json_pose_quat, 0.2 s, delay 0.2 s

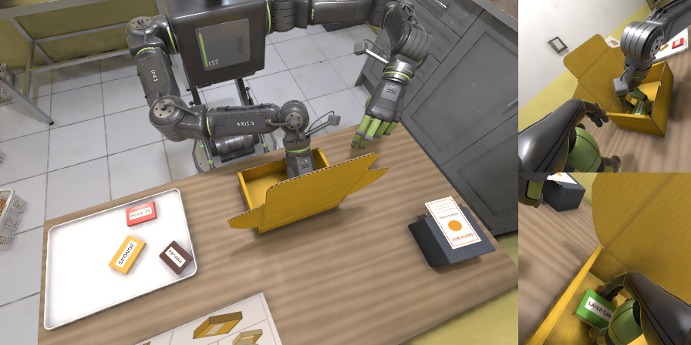R 593 67 842, 0 0 -100, 100 -3 0, 48, tips 14 13 124, 24 76 126, 6 77 125, -10 43 56, -22 42 51. L 546 226 959, 22 -24 -95, -67 67 -32, 57, tips 15 -11 124, 24 -83 125, 7 -83 125, -10 -40 66, -21 -39 59. Base. Camera 791 -144 1447, -43 17 -89, 35 94 1
{"right": {"position": [0.593, 0.067, 0.842], "rotation": [0.002, 0.717, 0.697, 0.001], "gripper": 0.048, "thumb": [0.014, 0.013, 0.124], "index": [0.024, 0.076, 0.126], "middle": [0.006, 0.077, 0.125], "ring": [-0.010, 0.043, 0.056], "little": [-0.022, 0.042, 0.051]}, "left": {"position": [0.546, 0.226, 0.959], "rotation": [0.058, -0.374, 0.913, -0.153], "gripper": 0.057, "thumb": [0.015, -0.011, 0.124], "index": [0.024, -0.083, 0.125], "middle": [0.007, -0.083, 0.125], "ring": [-0.010, -0.040, 0.066], "little": [-0.021, -0.039, 0.059]}, "base": [0.000, 0.000, 0.000]}

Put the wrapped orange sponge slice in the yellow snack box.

{"right": {"position": [0.586, 0.062, 0.929], "gripper": 0.074, "thumb": [0.015, 0.002, 0.124], "index": [0.024, 0.091, 0.125], "middle": [0.006, 0.091, 0.125], "ring": [-0.010, 0.041, 0.060], "little": [-0.021, 0.038, 0.056]}, "left": {"position": [0.546, 0.227, 0.959], "gripper": 0.056, "index": [0.024, -0.082, 0.125], "middle": [0.007, -0.082, 0.125]}}
